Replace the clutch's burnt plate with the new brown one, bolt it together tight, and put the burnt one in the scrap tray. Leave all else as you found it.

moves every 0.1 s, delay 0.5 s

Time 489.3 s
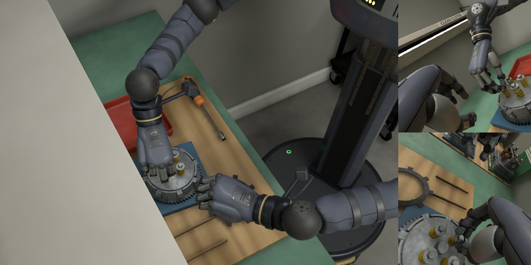C556 R480753397500600500515500401006t514536623i523555624m506559625r490540562l479540555e501712491 L504735371444579526572561467013t515473624i515434625m507457574r490460566l479461560e622706367

R501502500501562501500e524505457
R502502500501560500500t506508498i499497499m500494498e502491459
R501502500501549500500t503502499i500498499m500498499l500500501e498487464
R500502500501534501500t501498500i500500499m500500499r500500501l500499501
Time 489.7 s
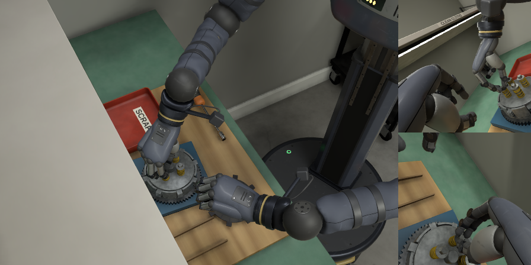C556 R480752397501600500436501423005t512537623i523555624m506559625r490541558l479540553e515724492 L504735371444579526572561467013t515473624i515434625m507457574r490460566l479461560e622706367

R501500500500508501500t502497500i500502500m500502500
R501499500500483500500t502496500i500504500m500504500
R499498501500461500500
R499499501500447500500i500502500e473498548
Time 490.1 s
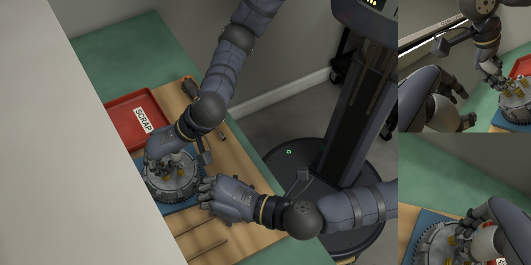C556 R480752397501600500400501499003t510539623i524556625m506559626r490541557l478541551e524726475 L504735371444579526571562467013t515473624i515434625m507457574r490460566l479461560e622706367

R499500501500440500500t501498501i500502501r500500502l501500502
R500499500499439499500t502498501i500502501r500500503l500500503
R500498500499441499500t503498501i500502501r500500504l500500503
R500498500499444500500l500500503
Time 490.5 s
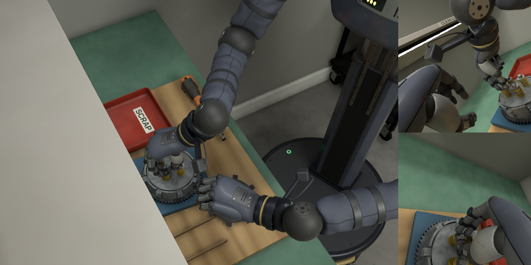C556 R480752397500600500400500498010t511535623i524558624m506562625r490541558l478540552e524725472 L504735371444579526571562467013t515473624i515434625m507457574r490460566l479461560e622706367

R499499500499446500500i500501500r500500502
R499499500499448499500t501499500i500501500r500500502l500500502
R499499500499450499500
R499499499499450499500r500500502l500500501
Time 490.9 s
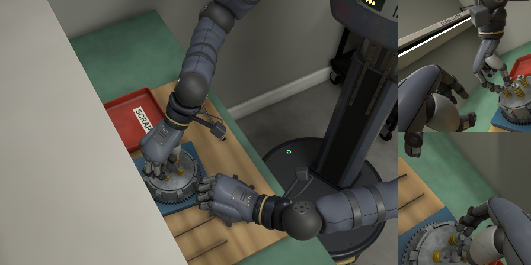C556 R480753397500600501436501423014t512532624i524561625m506563625r490541560l478540555e512721491 L504735371444579526572561467013t515473624i515434625m507457574r490460566l479461560e622706367

R499499499499449499500
R500499499499445499500r500500502
R501499499499443500500t501504500i500496500m501496500r500499501l501499502
R501500499499452500500i500495500m501495500
